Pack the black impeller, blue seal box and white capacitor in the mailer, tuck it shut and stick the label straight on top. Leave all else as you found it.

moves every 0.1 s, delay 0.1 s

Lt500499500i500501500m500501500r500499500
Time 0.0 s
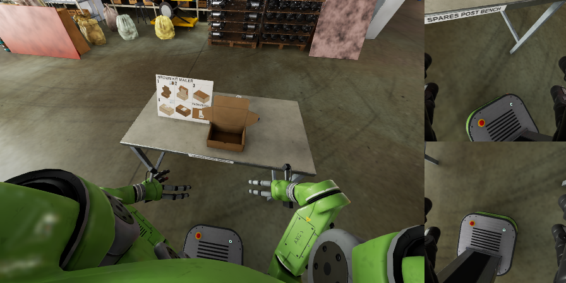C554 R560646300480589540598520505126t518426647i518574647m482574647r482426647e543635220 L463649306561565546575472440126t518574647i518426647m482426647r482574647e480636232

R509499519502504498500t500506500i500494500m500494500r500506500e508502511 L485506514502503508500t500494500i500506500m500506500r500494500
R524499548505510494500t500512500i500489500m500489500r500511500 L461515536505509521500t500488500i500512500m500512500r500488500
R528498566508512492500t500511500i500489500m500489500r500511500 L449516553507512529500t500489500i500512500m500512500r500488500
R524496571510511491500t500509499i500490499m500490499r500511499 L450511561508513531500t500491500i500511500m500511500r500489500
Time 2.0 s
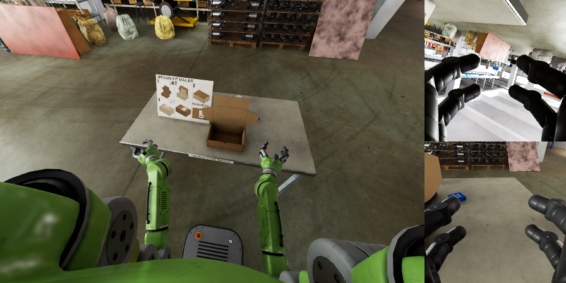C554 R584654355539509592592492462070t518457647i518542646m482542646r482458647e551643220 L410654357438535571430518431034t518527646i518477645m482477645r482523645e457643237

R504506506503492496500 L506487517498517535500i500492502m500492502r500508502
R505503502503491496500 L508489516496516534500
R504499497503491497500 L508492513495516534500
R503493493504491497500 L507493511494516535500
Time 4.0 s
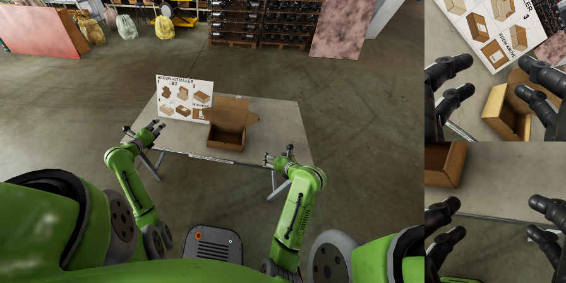C554 R579650338502571571600500497070t518457647i518542646m482542646r482458647e549637229 L434630369521540589567427517046t518531646i518469647m482469647r482531647e455644254

L500489487487509532500
L501488485488511532500
R499500499 L502486482488512532500
L501485480488512533500
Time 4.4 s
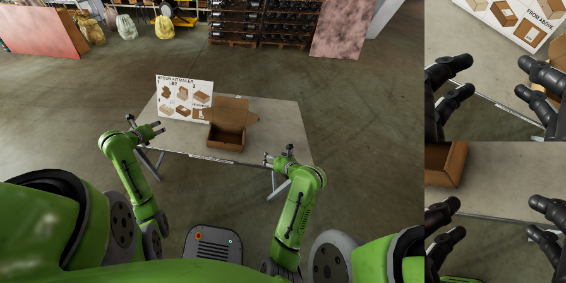C554 R579650338501571571600500498070t518457647i518542646m482542646r482458647e549637229 L433626363507563578594471515046t518531646i518469647m482469647r482531647e451641263

L501488484491510525500
L501495493496505511500
L501500498
hold
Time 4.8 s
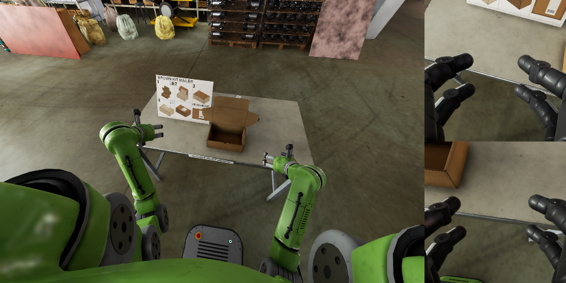C554 R579651338501571571600500498070t518457647i518542646m482542646r482458647e549637229 L433623358495570571600500507046t518531646i518469647m482469647r482531647e450639268

hold
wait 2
R500499498 L501499498
hold
hold
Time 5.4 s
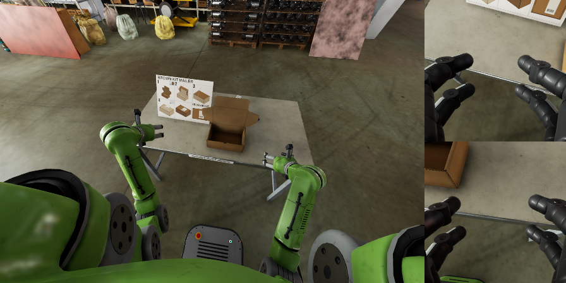C554 R579650338501571571600500498070t518457647i518542646m482542646r482458647e549637229 L433623358496570571600500507046t518531646i518469647m482469647r482531647e450639268

hold
R500499499 B502498501
B506494504
B512488509
B519482513
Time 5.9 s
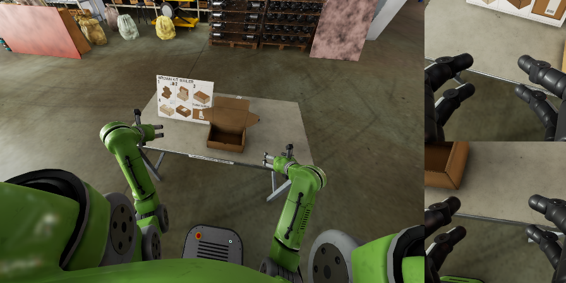C554 R579650338502570571600500498070t518457647i518542646m482542646r482458647e549637229 L434623358496570571600499506046t518531646i518469647m482469647r482531647e451639268

B525476517
B531471521
B536466525
B540462528
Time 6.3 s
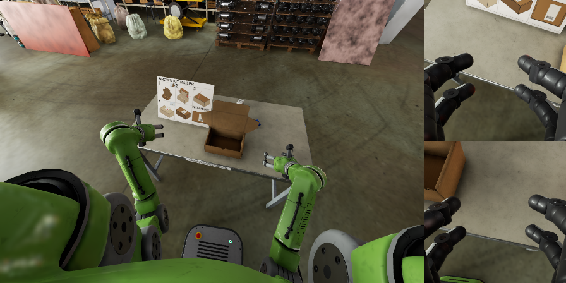C554 R579650338501571571600500498070t518457647i518542646m482542646r482458647e547637227 L434623358496570571600500506046t518531646i518469647m482469647r482531647e449639267

B543459530
B546457532
B549455534
B551453534
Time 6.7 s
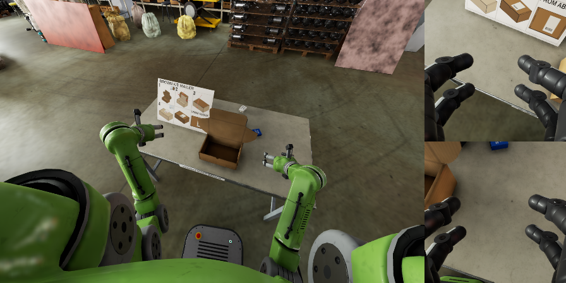C554 R579650338501571571600500498070t518457647i518542646m482542646r482458647e546637227 L433623358496570571600500506046t518531646i518469647m482469647r482531647e448639267

B551452535
B551453535
B550454534
B548456532
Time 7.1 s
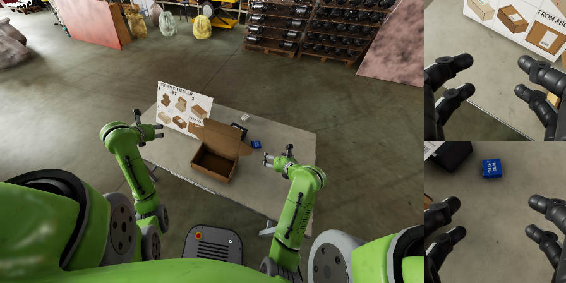C554 R579650338501571571600500498070t518457647i518542646m482542646r482458647e545637226 L433623358496570571600500506046t518531646i518469647m482469647r482531647e447639266

B545458531
B541461529
B537465526
L498499497500500500500 B532469522
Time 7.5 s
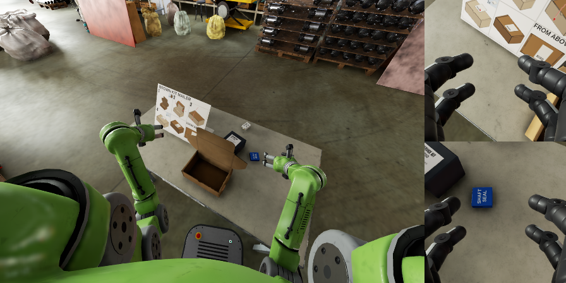C554 R579651337501571571600500498070t518457647i518542646m482542646r482458647e546636226 L433623357495571571600500506046t518531646i518469647m482469647r482531647e448639266

B527474519
B521480515
B515486511
B509491506
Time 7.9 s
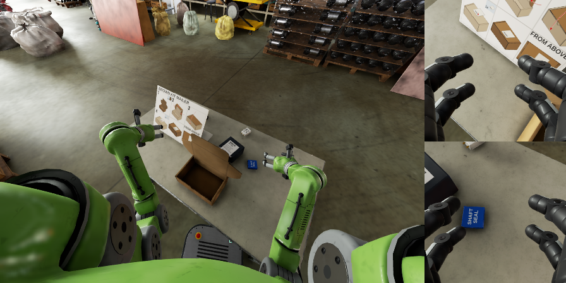C554 R578651337501571571600500498070t518457647i518542646m482542646r482458647e547636227 L433623357495571571600500506046t518531646i518469647m482469647r482531647e449639266

hold
hold
hold
hold
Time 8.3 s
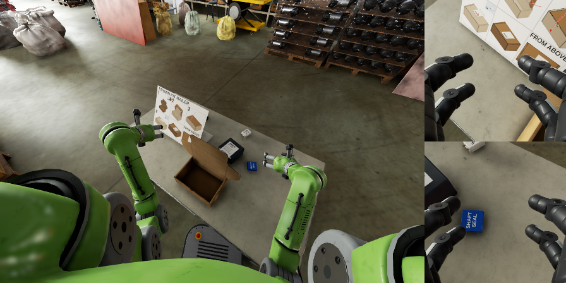C554 R579650337501571571600500498070t518457647i518542646m482542646r482458647e549636228 L433623357495571571600500506046t518531646i518469647m482469647r482531647e450639267

L501500501
hold
hold
hold
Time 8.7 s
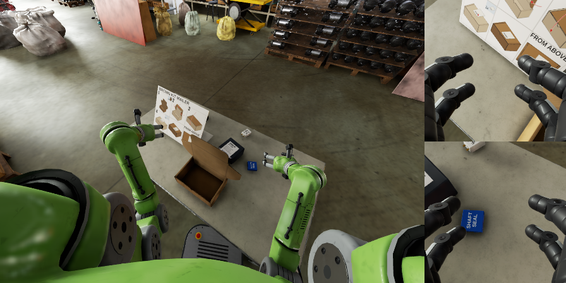C554 R579650338501571571600500498070t518457647i518542646m482542646r482458647e549637229 L433623358495571571600500506046t518531646i518469647m482469647r482531647e450639267

hold
R489513501500502500500
R478527505501503500500
R475532507501504500500
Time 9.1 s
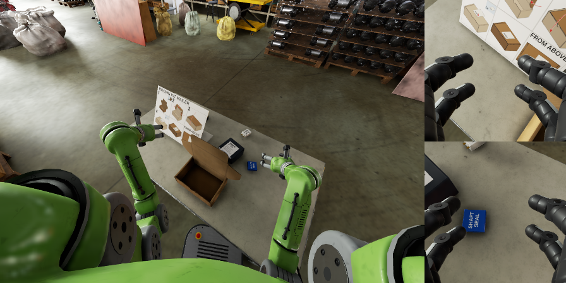C554 R576654339503571571600500496070t518457647i518542646m482542646r482458647e549637228 L433623358495571571600500506046t518531646i518469647m482469647r482531647e451639268

R475532506501504500500
R475532506501504500500
R476529505502504500500
R485517502
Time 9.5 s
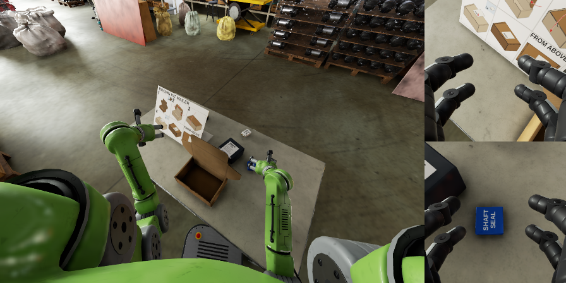C554 R565669342507570571600500490070t518457647i518542646m482542646r482458647e551638222 L433623358495571571600500506046t518531646i518469647m482469647r482531647e451639268

R495506500
R500500499
hold
hold
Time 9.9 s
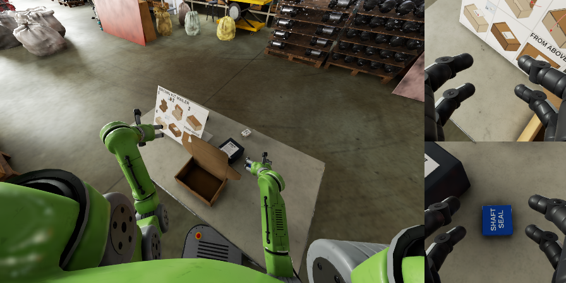C554 R562672342508569572599500489070t518457647i518542646m482542646r482458647e552638221 L433623358495571571600500506046t518531646i518469647m482469647r482531647e451639268

hold
R501512506
R502524513
R503527514
R502525512
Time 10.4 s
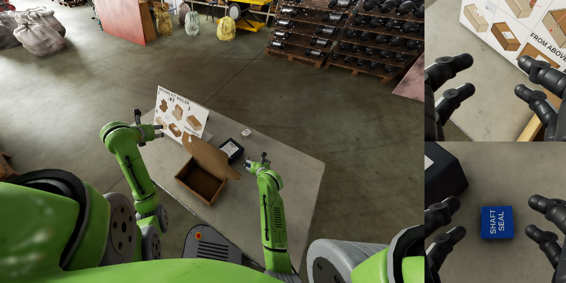C554 R563677345508569572599500489070t518457647i518542646m482542646r482458647e552639224 L433623358495571571600500506046t518531646i518469647m482469647r482531647e451639268

R501521507
R500517503
R500514500500500500500
R500513500
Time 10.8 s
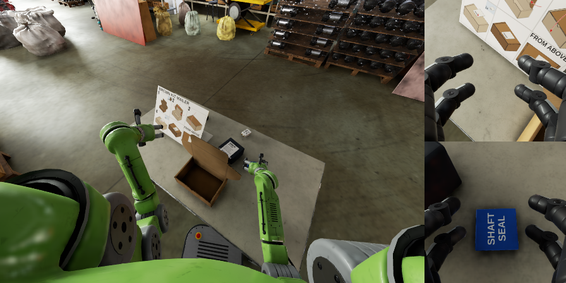C554 R563687349508569572599500489070t518457647i518542646m482542646r482458647e552641227 L433623358495571571600500506046t518531646i518469647m482469647r482531647e450639267

R501508499
hold
hold
Rt500503500i500497500m500497500r500503500
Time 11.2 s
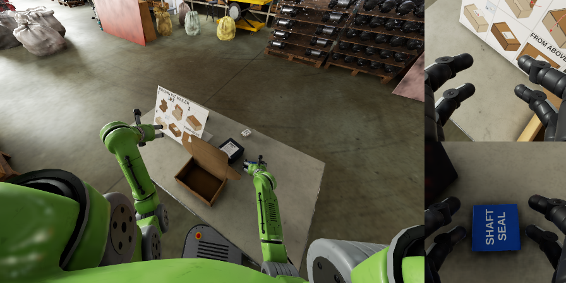C554 R564690349508570571599500489070t518457647i518542646m482542646r482458647e552641228 L433623358495571571600500506046t518531646i518469647m482469647r482531647e451639267

Rt500508500i500491500m500491500r500508500
Rt500501500i500498500m500498500r500502500
Rt500509499i500487499m500487499r500513499
Rt500502500i500498500m500498500r500502500
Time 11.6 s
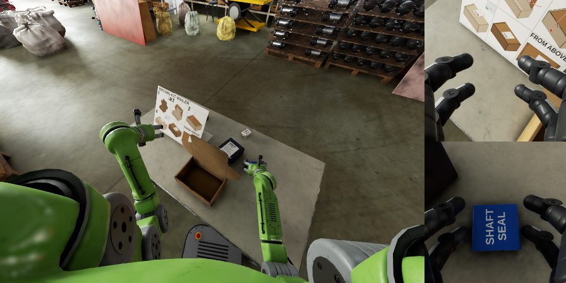C554 R564690349508569571599500489060t518461647i518537646m482537646r482462647e552641228 L433623358495571571600500506046t518531646i518469647m482469647r482531647e451639268

Rt500505500i500495500m500495500r500505500
Rt500504499i500493499m500492499r500508499
Rt500515496i500478494m500477494r500523494
Rt500523493i500468489m500466488r500535488
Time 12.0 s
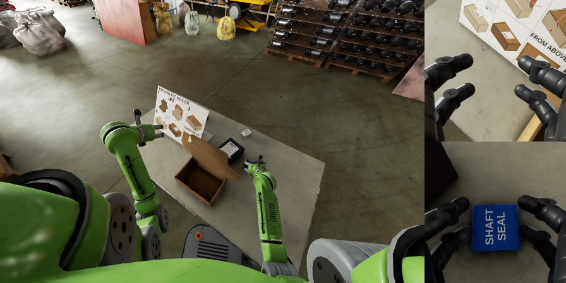C554 R564690349508570571599500489045t518468646i518529646m482533646r482466647e552641228 L433623358495571571600500506046t518531646i518469647m482469647r482531647e451639268

Rt500514496i500480493m500472491r500529491
Rt500489504i500517505m500499501r500501501
hold
hold
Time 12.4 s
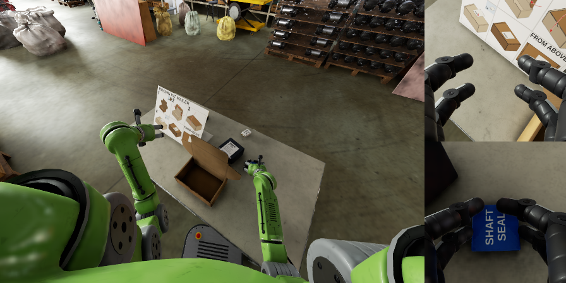C554 R564690349508569571599500489023t518477645i518516643m482533647r482466647e552641228 L433623358495571571600500506046t518531646i518469647m482469647r482531647e451639268

R500500499m500497500r500504500
Rt500499500m500496500
Rr500505499
Rm500495500
R500492498m500495499r500505499
R499477497m500494499r500505499
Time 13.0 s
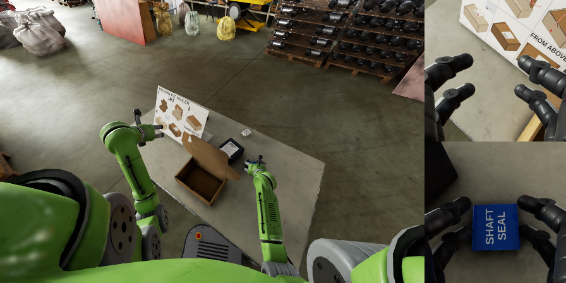C554 R564690349508569571599500489047t518468647i518531646m482534647r482466647e552641228 L433623358496571571600500506046t518531646i518469647m482469647r482531647e451639268

R497464494500499500500r500506499
R493459490498497499500m500493499
R488456488497494499500r500507499
R485454489498490500500m500493498r500507498
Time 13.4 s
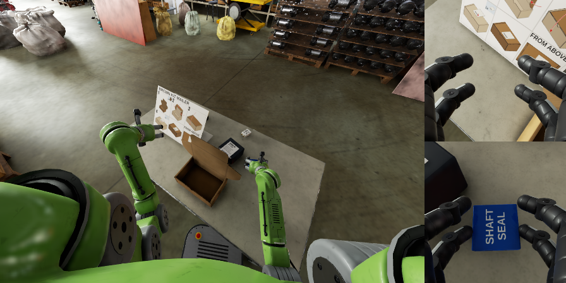C554 R562677347507570571600499491047t518468647i518531646m482534647r482466647e552639226 L433623358495571571600500506046t518531646i518469647m482469647r482531647e450639267

R483452489498486500500m500492498
R482451489497484501500r500508498
R482452487496483501500e500495515
R482454484496482500500m500492499r500509499e501495518
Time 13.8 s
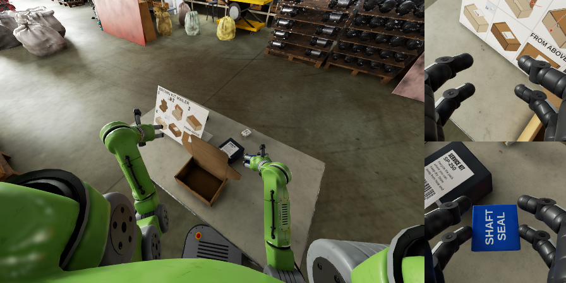C554 R554657342494572569600499510047t518468647i518531646m482533647r482466646e552637227 L433623358495571571600500506046t518531646i518469647m482469647r482531647e451639268

R480456479495482499500m500491499e501490517 Le500500499
R479458475493483499500
R477464470492484498500r500510499
R475469466491484497500m500490498
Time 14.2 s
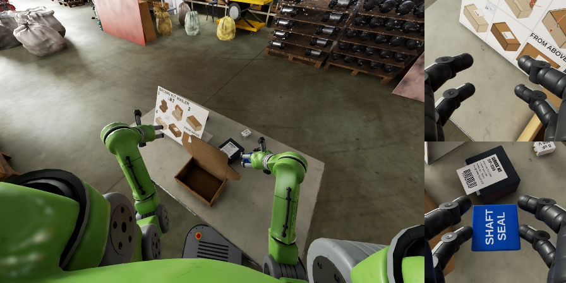C554 R545638333478577560594500534047t518468647i518531646m482533647r482467647e553633232 L433624358495571571600500506046t518531646i518469647m482469647r482531647e451639267

R471476463491485496500r500510498
R468484462492485496500
R465494464493485496500m500489498r500511498
R461503467494485497500
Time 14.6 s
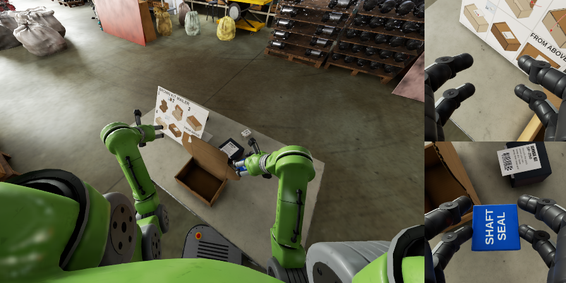C554 R533628318472585545584499554047t518468647i518531646m482533647r482467647e554625231 L433624358495571571600500506046t518531646i518469647m482469647r482531647e451639267

R458513474496485498500
R457521483499486500500m500488498r500512498e506512499
R457527493500487503500e504520505 Le500499500
R458531502501488505500e500521508 Le501496498
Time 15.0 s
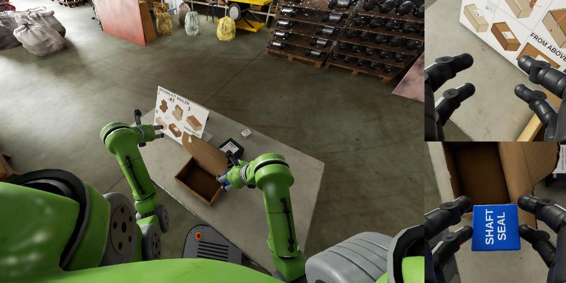C554 R515632307467588534571499571047t518468647i518531646m482533647r482467647e557624228 L433623358495571571600500506046t518531646i518469647m482469647r482531647e450639268

R460531509503489506500m500487497e498520509 Le501496498
R462531515504491507500r500513498
R464530521505493508500
R465529525505495509500r500514497
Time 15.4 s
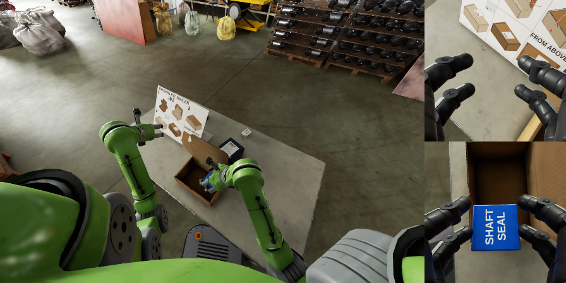C554 R498645310456584531559501581047t518468647i518531646m482533647r482467647e556632233 L433622358495571571600500506046t518531646i518469647m482469647r482531647e451638267

R466526528505497509500m500487497
R466524531506498508500
R466521533506500507500m500486497
R466518534507503507500r500515497
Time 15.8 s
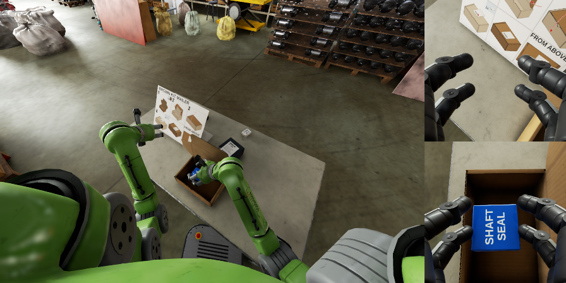C554 R482657323445576534554502584047t518468647i518531646m482533646r482467647e552637239 L433622358495571571600500506046t518531646i518469647m482469647r482531647e451638267

R474513527506504506500
R488505512
Rm500485497r500516497
hold
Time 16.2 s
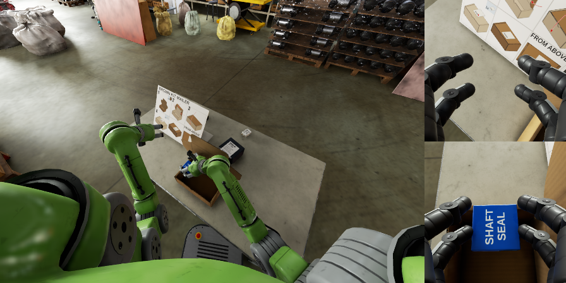C554 R471662334441570540557500582047t518468647i518531646m482533646r482467647e548638245 L433622357496571571600500506046t518531646i518469647m482469647r482531647e451638267

Rr500516496
hold
Rr500517496
R501500500m500484497
